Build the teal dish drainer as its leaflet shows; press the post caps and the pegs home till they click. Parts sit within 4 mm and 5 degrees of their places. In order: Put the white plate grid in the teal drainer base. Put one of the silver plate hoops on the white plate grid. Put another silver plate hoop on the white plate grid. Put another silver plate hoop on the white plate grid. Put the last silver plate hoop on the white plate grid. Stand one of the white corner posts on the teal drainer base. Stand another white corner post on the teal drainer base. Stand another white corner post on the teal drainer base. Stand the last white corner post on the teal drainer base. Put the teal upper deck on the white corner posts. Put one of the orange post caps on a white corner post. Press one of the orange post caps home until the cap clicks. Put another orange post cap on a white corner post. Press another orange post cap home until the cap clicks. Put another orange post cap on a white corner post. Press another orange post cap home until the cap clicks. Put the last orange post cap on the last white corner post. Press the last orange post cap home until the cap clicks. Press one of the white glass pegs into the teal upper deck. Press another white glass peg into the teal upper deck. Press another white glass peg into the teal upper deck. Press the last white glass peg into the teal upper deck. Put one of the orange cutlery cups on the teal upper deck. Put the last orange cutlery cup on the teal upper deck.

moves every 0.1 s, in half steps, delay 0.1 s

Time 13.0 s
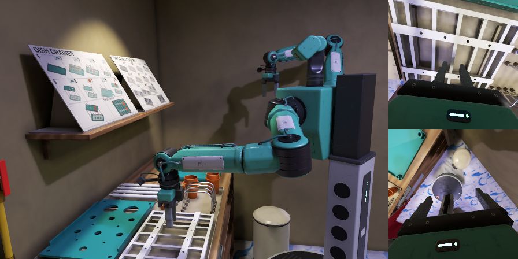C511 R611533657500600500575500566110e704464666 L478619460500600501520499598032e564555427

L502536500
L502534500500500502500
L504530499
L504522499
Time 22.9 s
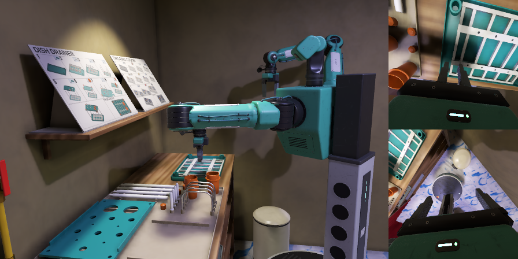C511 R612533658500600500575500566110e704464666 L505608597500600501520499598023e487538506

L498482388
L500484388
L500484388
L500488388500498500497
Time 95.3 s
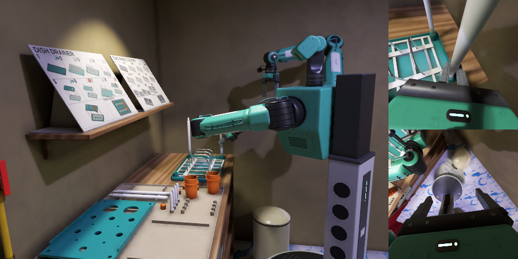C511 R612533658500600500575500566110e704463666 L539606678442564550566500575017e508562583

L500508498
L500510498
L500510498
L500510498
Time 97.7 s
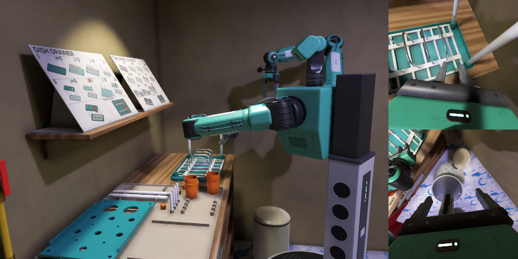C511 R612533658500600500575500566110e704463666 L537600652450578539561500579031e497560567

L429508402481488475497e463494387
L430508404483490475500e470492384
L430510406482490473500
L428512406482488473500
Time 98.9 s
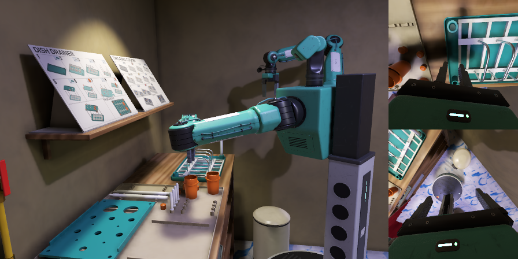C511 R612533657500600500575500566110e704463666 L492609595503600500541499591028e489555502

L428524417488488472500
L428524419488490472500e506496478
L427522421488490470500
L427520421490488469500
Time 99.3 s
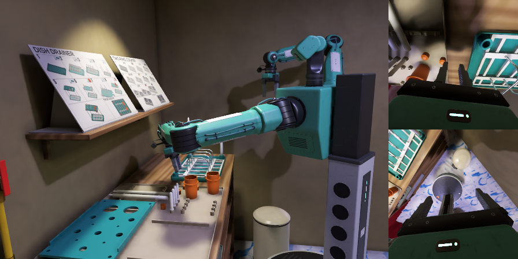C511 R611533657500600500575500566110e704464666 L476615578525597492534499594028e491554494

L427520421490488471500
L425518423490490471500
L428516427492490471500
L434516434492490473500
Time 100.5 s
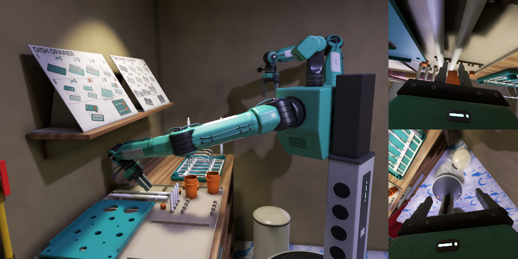C511 R611533657500600500575500566110e704464666 L446623549563577489519499598028e489561508

L504496501
hold
L502504500
L502516500e497502517
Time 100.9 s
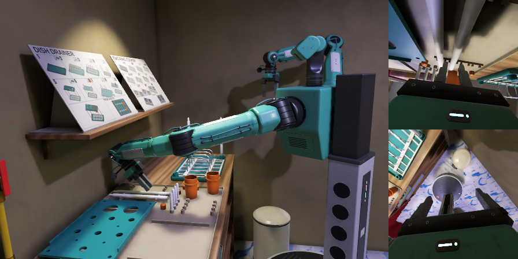C511 R611533657500600500575500566110e704464666 L446623549563577489519499598028e489561508

L504526501
L502530502
L504528499
L504520499
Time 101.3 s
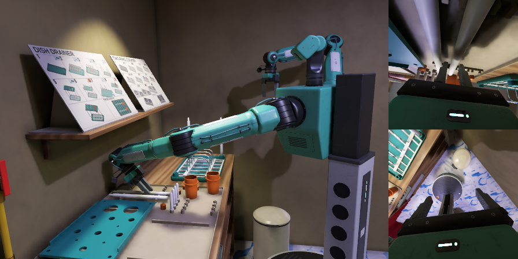C511 R611533657500600500575500566110e704463666 L446629549563577489519499598028e489562510

L502510500
L502502500
hold
L504496499500500500482
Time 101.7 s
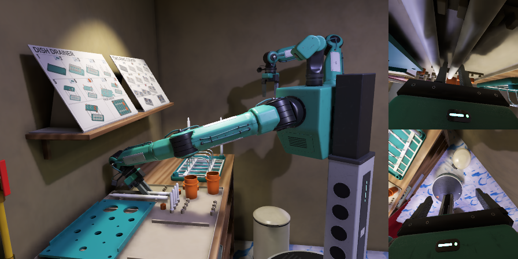C511 R611533657500600500575500566110e704463666 L446632549563577489519499598028e490564511

hold
hold
L502498498
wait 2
L502494498
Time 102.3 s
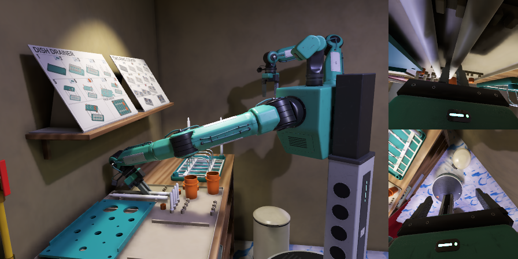C511 R612533658500600500575500566110e704463666 L446632549563577489519499598017e489564511

L502478498
L504458499
L507448505501496504500
L510448510501490506500
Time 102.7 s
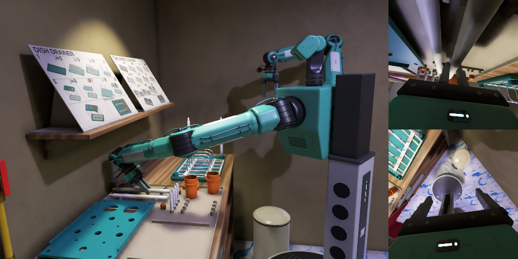C511 R611533657500600500575500566110e704463666 L446627549563577489518499598017e489562509

L513460514500480510500
L517474521501470514500
L521486522502466518500
L522492518500466518500
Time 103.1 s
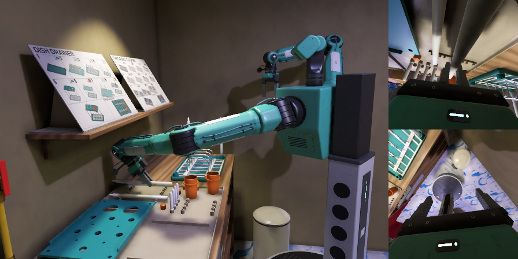C511 R611533657500600500575500566110e704463666 L448620552557582499502500600017e490558500

L522494516500466520500
L521496512498466523500
L522498508497468523500
L521496504495470524500
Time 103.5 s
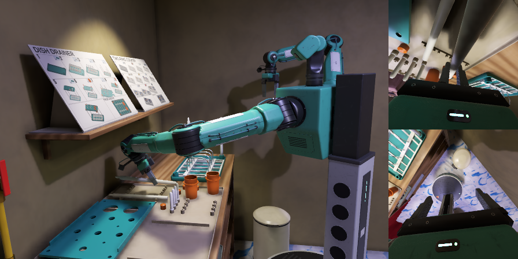C511 R611533657500600500575500566110e704463666 L452619555543590510478500598017e494555487

L520496500493472526500
L518494498489474529500
L518488498488478531500
L518484500486486531500
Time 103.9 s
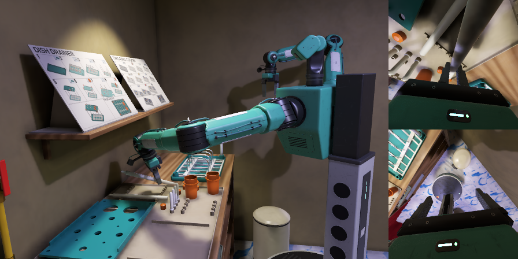C511 R611533657500600500575500566110e704463666 L456619555523597510459500591017e498550477

L517476505484494534500
L515472511482502534500
L512468518482510534500
L511464522484516532500
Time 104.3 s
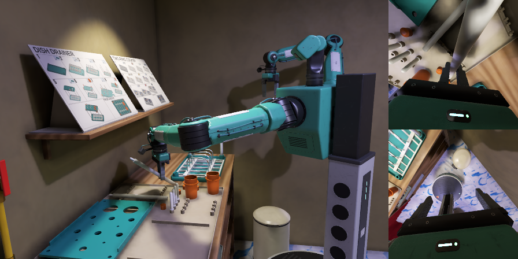C511 R612533657500600500575500566110e704463666 L459615557498600500456499590017e500548473

L510462529488520531500
L509464533489522529500e486496523
L510466539489526529500e485500527
L509464545492526530500
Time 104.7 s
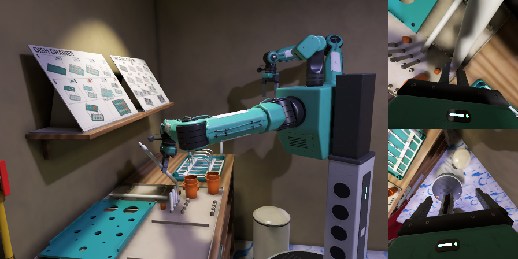C511 R611533657500600500575500566110e704463666 L461608563475597493470499595017e498548476

L512468551493526528500
L513468554495528527500
L516470558495530527500
L517470562497530527500
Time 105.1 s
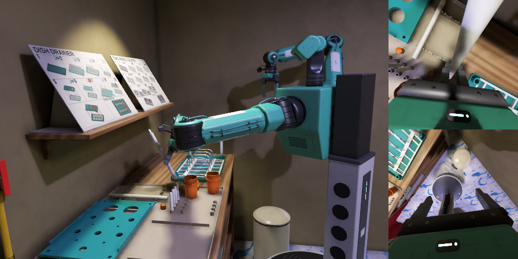C511 R611533658500600500575500566110e704463666 L463601574455589496490500599017e495549482

L515470566501530526500
L515472566503530526500
L517474566503530526500
L517476566503530526500e488504533
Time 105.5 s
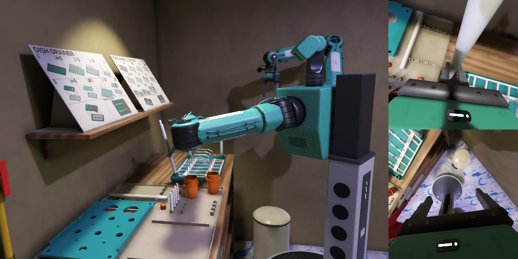C511 R611533658500600500575500566110e704463666 L466596587439579508512499599017e493551489

L517482562505528524500
L515490554506526521500
L513508542506522517500
L510522529504516511500
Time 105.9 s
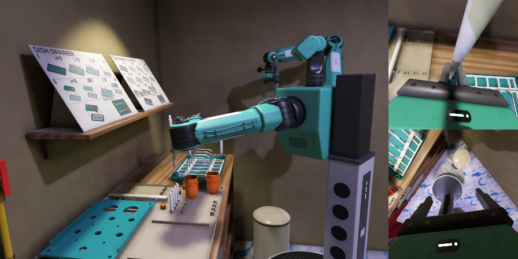C511 R612533658500600500575500566110e704464666 L469593600430567523531500595017e491552495

L507528515503508505500
L505524505
L502514500
L502506498
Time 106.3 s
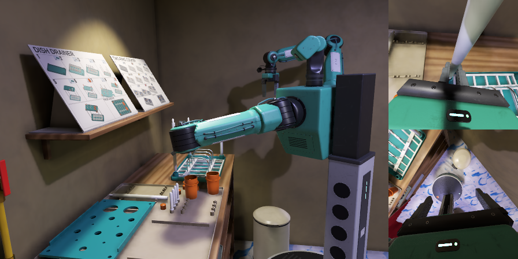C511 R611533658500600500575500566110e704464666 L470599603428564528536499593017e491555496

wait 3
L502498500
hold
L504498501
hold
hold
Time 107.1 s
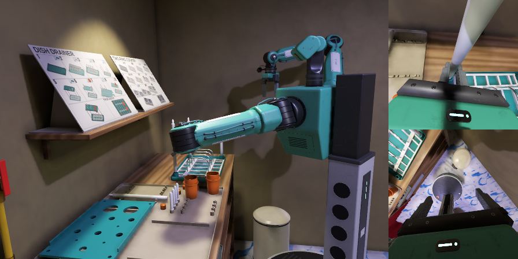C511 R612533658500600500575500566110e704464666 L469599603428564528536499593017e491555497

hold
L502498500
L502498502
L502502502
L502506502
L502508500
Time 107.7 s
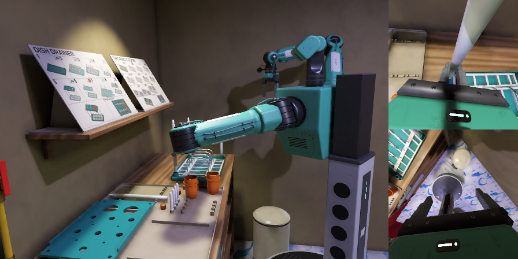C511 R612533658500600500575500566110e704464666 L470600603429564528536499593017e491556497

L502510500
L502510500
L504510499
L504510499
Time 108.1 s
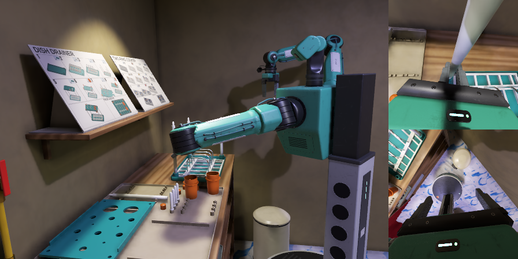C511 R612533657500600500575500566110e704464666 L470602603428564528535499593017e491557497

L502510500
L502510500
L504508499
L504508499
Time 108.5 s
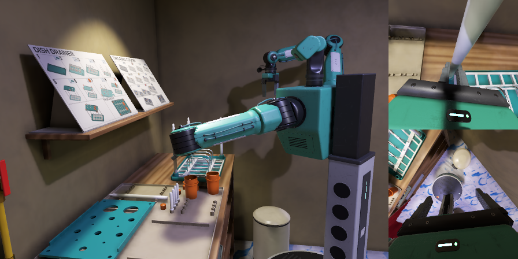C511 R611533658500600500575500566110e704464666 L470605603428564528536499593017e491558497

L504510499
L502510500
L502510500e499498504
L502508500
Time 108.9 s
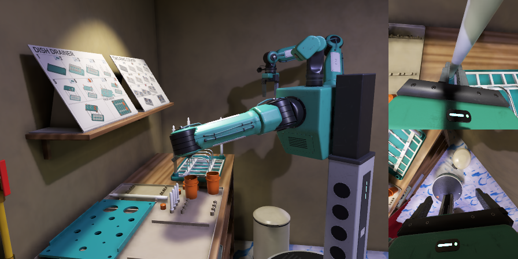C511 R611533658500600500575500566110e704464666 L470608603428564528536499593017e491559498

L504508499
L504510499
L504508499
L502504500
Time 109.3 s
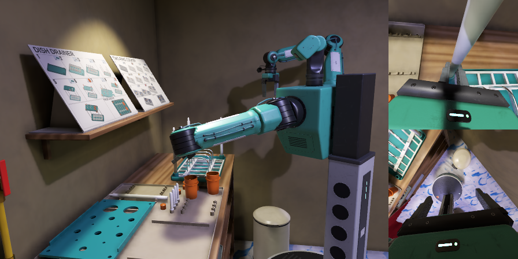C511 R611533658500600500575500566110e704463666 L470610603428564528535499593017e491559498

hold
hold
hold
L502500500500500500514
hold
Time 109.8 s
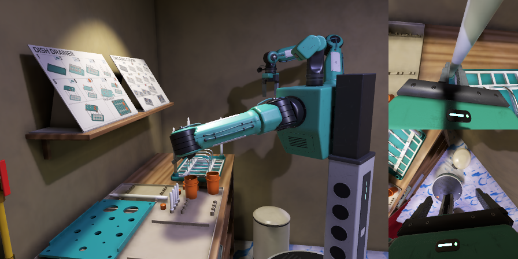C511 R612533658500600500575500566110e704463666 L470610603428564528535499593017e491559498

L502498500
hold
L508492498
L519480494
